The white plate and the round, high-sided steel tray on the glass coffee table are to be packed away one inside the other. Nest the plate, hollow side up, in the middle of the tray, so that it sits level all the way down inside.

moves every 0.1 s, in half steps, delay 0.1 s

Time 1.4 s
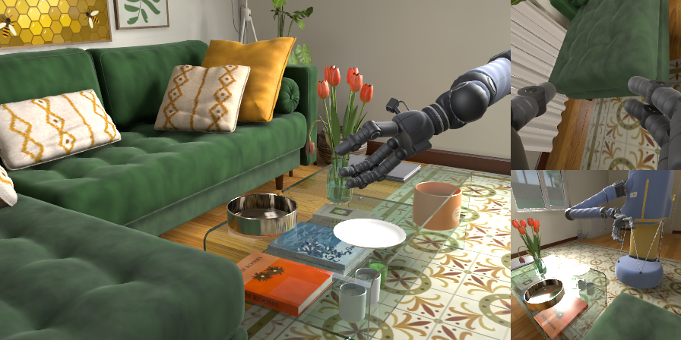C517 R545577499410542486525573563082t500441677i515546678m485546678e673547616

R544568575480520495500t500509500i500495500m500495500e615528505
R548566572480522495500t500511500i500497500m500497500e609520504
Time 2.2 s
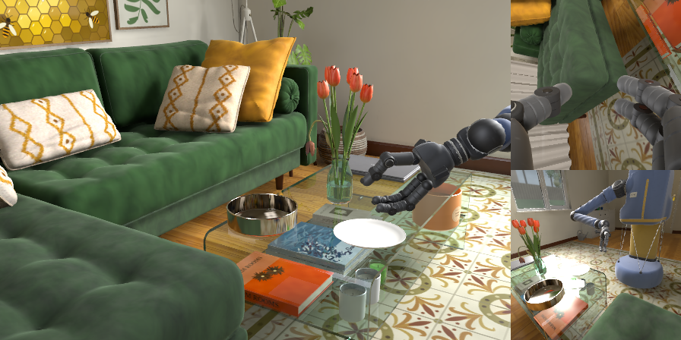C517 R568603531413549503548584526053t500460676i515535678m485535678e716553617

R574546563486532492500t500499500
R576544561486534492500
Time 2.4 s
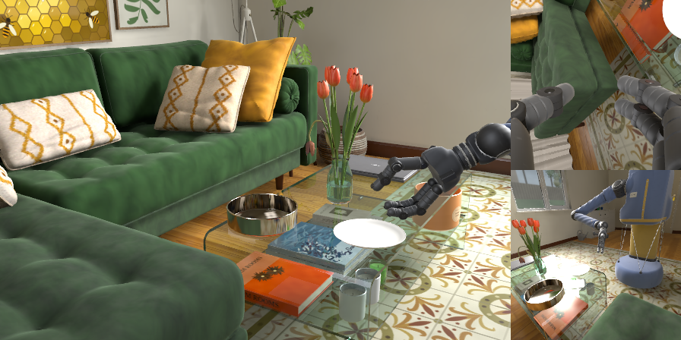C517 R576608538415552510553583516051t500462677i515536678m485536678e723552616

R576544561487536490500t500499500
R576546561489536491500e550496490
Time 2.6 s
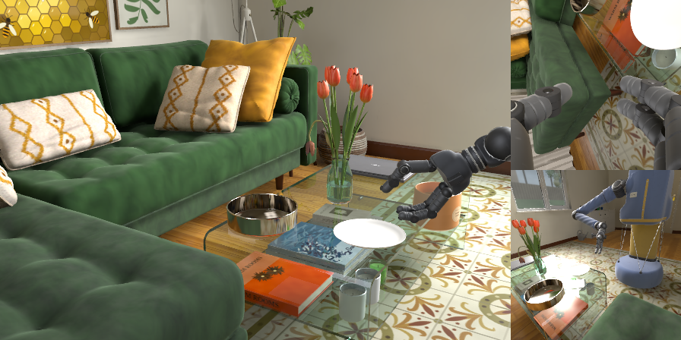C517 R584612545418555517557582505056t500460677i515538678m485538678e731551615

R573548562491538492500
R567552563490538494500
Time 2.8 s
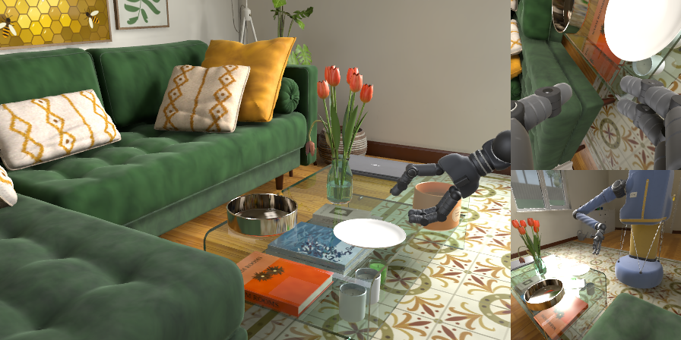C517 R592617552423559524559580494056t500460677i515538678m485538678e737550614

R556560566490538494500
R541568564489536496500
